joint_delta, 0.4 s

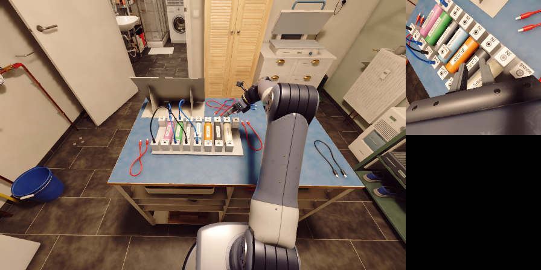R joints 10 53 54 40 76 102, 664 33 159, 12 61 -78, 85 -47 -24, 25. Torso joints 517. Base. Camera 21 154 692, 68 1 -74, 2 -100 0

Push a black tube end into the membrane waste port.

R570470515394544607500 B500500500
